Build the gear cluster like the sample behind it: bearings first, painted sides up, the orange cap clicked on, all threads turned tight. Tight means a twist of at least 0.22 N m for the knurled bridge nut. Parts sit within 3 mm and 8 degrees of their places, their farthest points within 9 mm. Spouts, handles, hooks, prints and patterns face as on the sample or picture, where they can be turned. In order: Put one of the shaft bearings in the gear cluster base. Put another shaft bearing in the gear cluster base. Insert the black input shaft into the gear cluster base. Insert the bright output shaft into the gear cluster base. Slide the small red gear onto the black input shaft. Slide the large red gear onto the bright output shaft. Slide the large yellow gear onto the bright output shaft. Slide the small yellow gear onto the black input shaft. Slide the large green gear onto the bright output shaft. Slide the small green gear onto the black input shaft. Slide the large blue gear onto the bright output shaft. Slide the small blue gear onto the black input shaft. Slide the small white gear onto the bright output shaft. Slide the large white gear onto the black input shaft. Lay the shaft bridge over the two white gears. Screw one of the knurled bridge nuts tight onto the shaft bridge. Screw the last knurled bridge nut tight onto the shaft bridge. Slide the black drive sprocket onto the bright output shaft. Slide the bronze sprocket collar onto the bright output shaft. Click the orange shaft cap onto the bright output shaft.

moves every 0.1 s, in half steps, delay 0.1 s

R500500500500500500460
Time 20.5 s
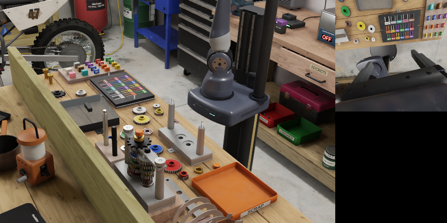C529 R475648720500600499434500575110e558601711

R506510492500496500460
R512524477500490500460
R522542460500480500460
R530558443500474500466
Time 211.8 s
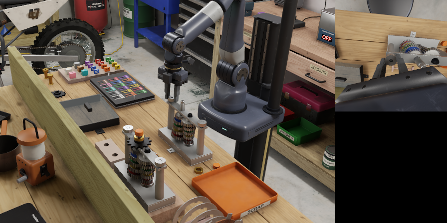C529 R509703630500600499577500437031e566601674

hold
R503504503501500498510
R503504503501500498509
hold
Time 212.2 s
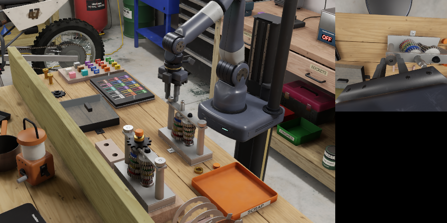C529 R509704630500600500577499436040e566601674

hold
R500498500500494500500
R500500500500454500500
R499500502500412500500
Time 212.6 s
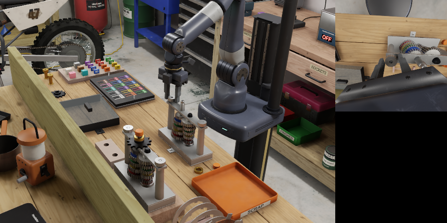C529 R509704630501600500581499441040e566601674

R499500502498392499500
R499498502498388499500
R500500500500390500500
R500500500500390500500
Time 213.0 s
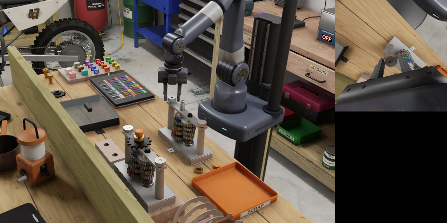C529 R509704630501600499599499516040e566601674

R500500500500390500500
R499498502500390500500
R499500502500390500500
R499500502498390499500
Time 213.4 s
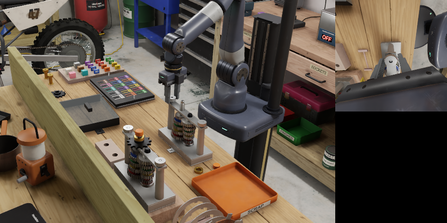C529 R509704630500600500555500583040e566601674

R500500500499386497500
R500498500500388500500
R500500500500388500500
R501500503500388500500
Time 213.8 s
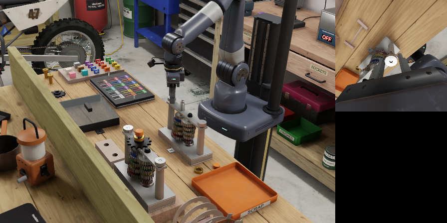C529 R509704630501600500465501594040e566601674

R499500502500388500500
R499500502500390500500
R500500500498388499500
R500500500498388499500
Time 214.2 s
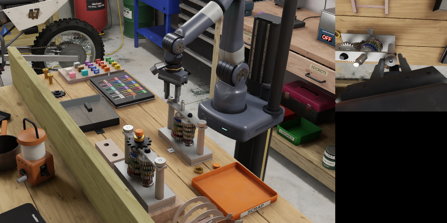C529 R509704630501600500411501546040e566601674

R501498503500390500500
R501498503500388500500
R500500500500390500500
R500500500500388500500
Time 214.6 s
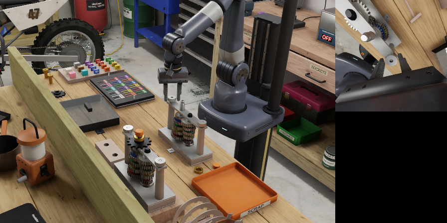C529 R509704630501600500410501457040e566601674

R500500500500388500500
R499500502498388499500
R499500502498388499500
R499500502500390500500
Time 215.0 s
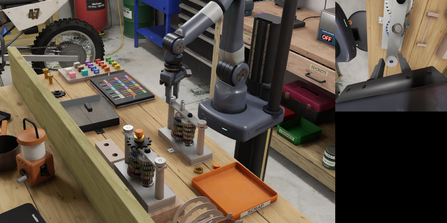C529 R509704630501600499462500407040e566601674

R500500500500390500500
R500498500500396500500
R500498500498432499500
hold
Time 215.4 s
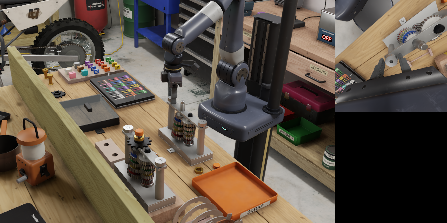C529 R509704630501600500537500407040e566601674

R501500503
R501500503500500500460
hold
hold
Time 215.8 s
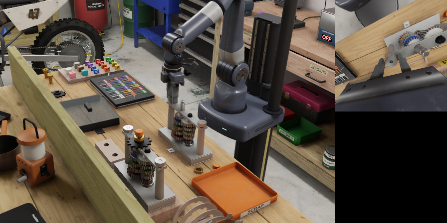C529 R509704630501600499541499409032e566601674

hold
R499500502500508500500
R499500502502546501500
R499500502502588501500
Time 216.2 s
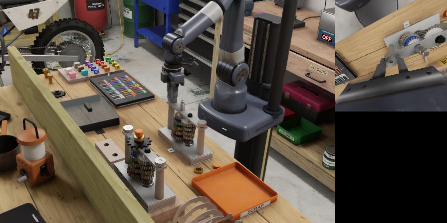C529 R509704630501600499535499406031e566601674

R499500502502608501500
R499500502502612501500
R499500502502612501500
R498500504502612501500
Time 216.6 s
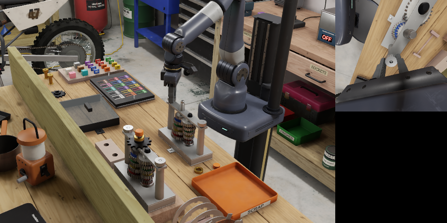C529 R509704630501600499458499409031e566601674

R498500504502612501500
R500500504503612499500
R500500504503612499500
R500500504503612499500
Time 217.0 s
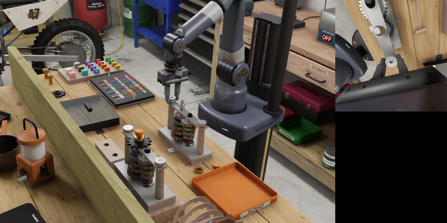C529 R509704629500600499405500470031e566601674

R500498504503610499500
R502498505503612499500
R502498505501612498500
R502498505501612498500
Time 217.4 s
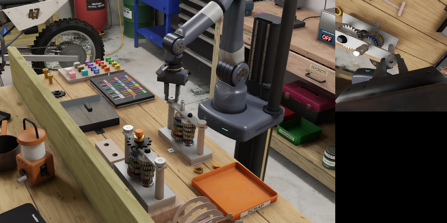C529 R509704629500600499413500550031e566601674

R503498503501612498500
R503498503501612498500
R503498503501612498500
R503498503501610498500
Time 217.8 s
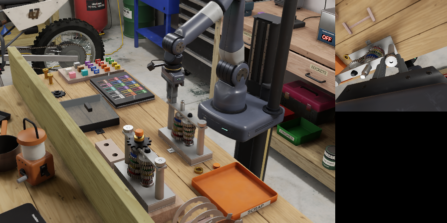C529 R509704630500600499479501598031e566601674

R504498502501612498500
R504498502501614498500
R504498502501610498500
R504498502500612500500
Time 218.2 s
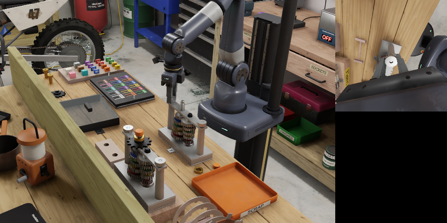C529 R509704630500600500558500581031e566601674

R504498502500612500500
R502498501501610498500
R502498501500612500500
R502498501500610500500
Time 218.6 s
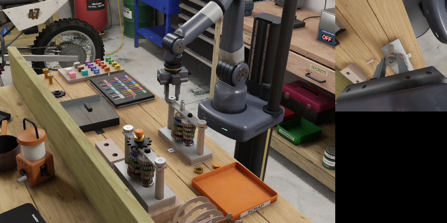C529 R509704630501600500599499511031e566601674

R502498501500610500500
R500498500500604500500
R500498500500566500500
R500498500500524500500
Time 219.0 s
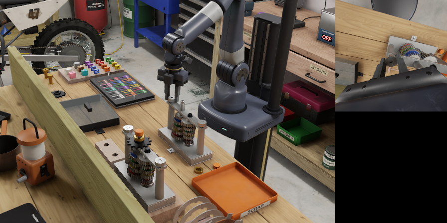C529 R509704630501600499578499437031e566601674

hold
hold
R500498500500498500510
R500498500500498500509
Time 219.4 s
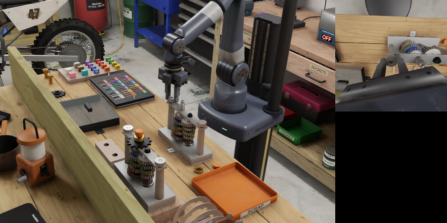C529 R509704630501600499577499436031e566601674

hold
hold
R499498502500494500500
R499500502500454500500
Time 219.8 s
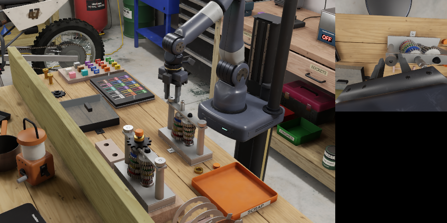C529 R509704630501600500577499437040e566601674

R499500502500412500500
R502500501500394500500
R502498501500390500500
R500500500498388499500
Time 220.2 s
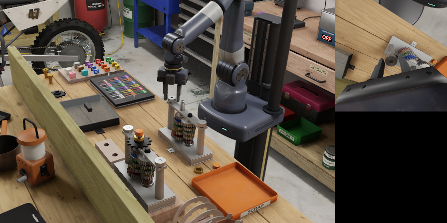C529 R509704630500600500600500505040e566601674

R499500502499388497500
R499500502500390500500
R500498500500390500500
R500498500500390500500
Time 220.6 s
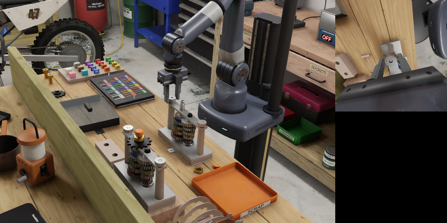C529 R509704630501600500571500571040e566601674

R499500502498388499500
R501500503498390499500
R500500500500390500500
R500500500500388500500
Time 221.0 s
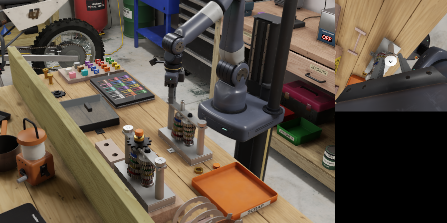C529 R509704630501600499495501600040e566601674

R499500502500388500500
R499500502500388500500
R500498500500392500500
R500498500500392500500
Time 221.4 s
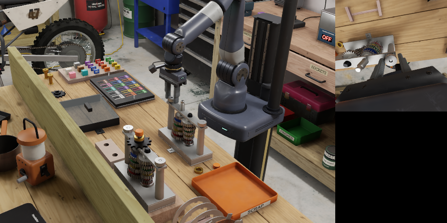C529 R509704630501600500423501563040e566601674

R499500502498388499500
R499500502498388499500
R501500503500390500500
R502500501500390500500
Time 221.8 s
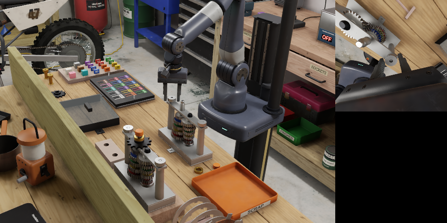C529 R509704630501600499401501485040e566601674

R500500500500390500500
R500498500500388500500
R499498502500390500500
R499500502498388499500
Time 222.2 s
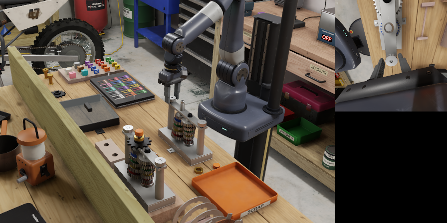C529 R509704630501600500444500417040e566601674

R500500500498388499500
R500500500500390500500
R499500502500398500500
R499500502500436500500
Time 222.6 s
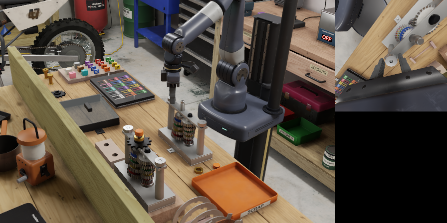C529 R509704630501600500523500403040e566601674

R500498500500476500500
R502498501
R501500503500500500460
hold
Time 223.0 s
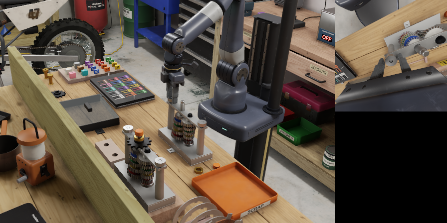C529 R509704630501600500542500409036e566601674

hold
hold
R499500502500508500500
R499500502500548500500
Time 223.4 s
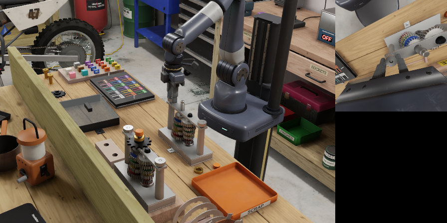C529 R509704630501600500541500409031e566601674

R499500502500588500500
R499500502500606500500
R499500502500610500500
R499500502502610501500
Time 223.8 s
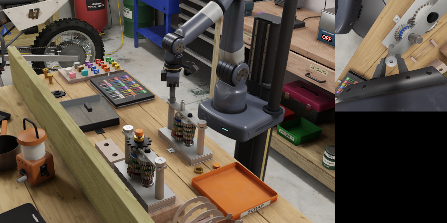C529 R509704630501600499469500405031e566601674

R498500504502612501500
R498498504502612501500
R498498504502610501500
R500498504502610501500
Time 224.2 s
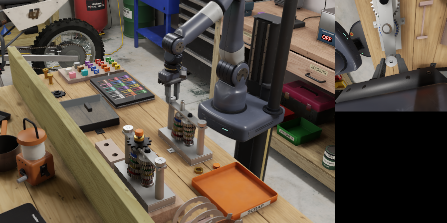C529 R509704629501600499409500459031e566601674

R500498504502612501500
R500498504503612499500
R502498505503612499500
R502498505503610499500
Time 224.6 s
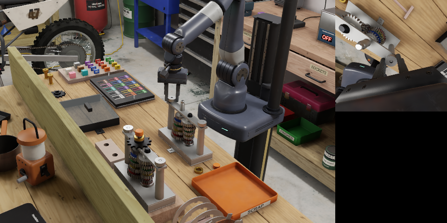C529 R509704629501600499405501531031e566601674

R502498505503610499500
R503498503503612499500
R503498503503610499500
R503498503501610498500
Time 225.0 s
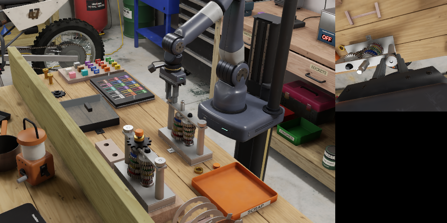C529 R509704630500600499459501591031e566601674

R503498503501612498500
R504498502503614499500
R504498502501610498500
R504498502501610498500
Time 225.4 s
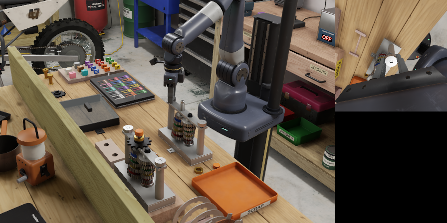C529 R509704630500600499549501587031e566601674

R504498502501610498500
R504498502501614498500
R502498501501612498500
R503498499501612498500
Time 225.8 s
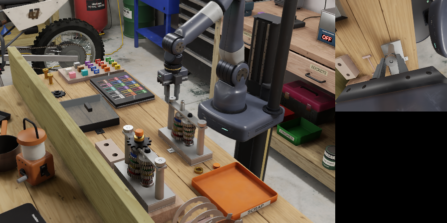C529 R509704630500600499595500532031e566601674

R503498499501610498500
R502498501501610498500
R500498500501606498500
R500498500501566498500
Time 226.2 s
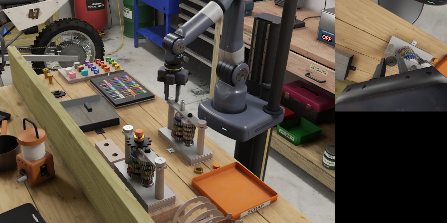C529 R509704630500600499588500452031e566601674

hold
hold
hold
R500496500500500500510
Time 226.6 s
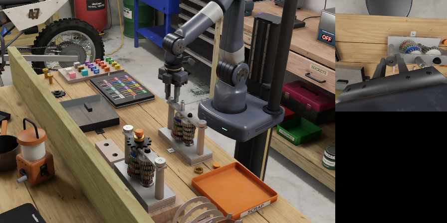C529 R509704630500600500577500436031e566601674

R500496500500500500508
hold
hold
R499500502501476498500
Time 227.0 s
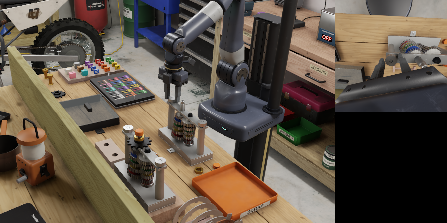C529 R509704630500600500577500436039e566601674

R499500502499432497500
R500500500498400499500
R502500501500390500500
R501500503500388500500
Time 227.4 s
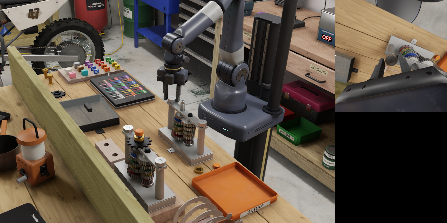C529 R509704630501600500599499485039e566601674

R499500502498390499500
R500500500498390499500
R500500500500390500500
R500500500500388500500
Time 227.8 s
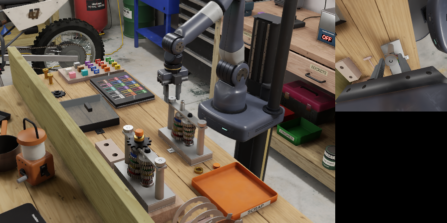C529 R509704630501600500578500563039e566601674

R499500502498388499500
R499498502498390499500
R501498503500390500500
R500500500500390500500
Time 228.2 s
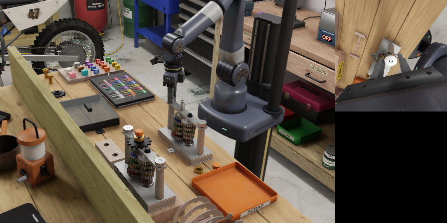C529 R509704630501600500496500600039e566601674

R500500500500388500500
R500500500500388500500
R501500503500388500500
R499500502498388499500
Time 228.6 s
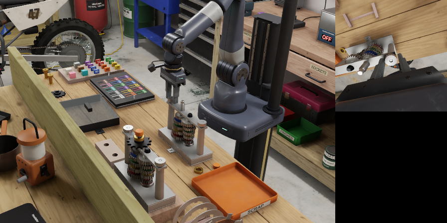C529 R509704630501600500430501571039e566601674

R499498502498388499500
R500498500500388500500
R500500500500388500500
R500500500500390500500
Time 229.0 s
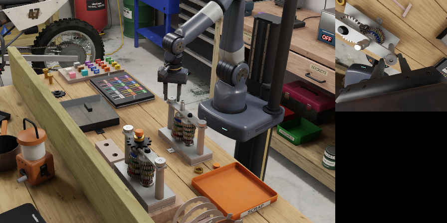C529 R509704630501600500400501495039e566601674

R499500502500390500500
R499498502500390500500
R499500502500390500500
R500500500498388499500
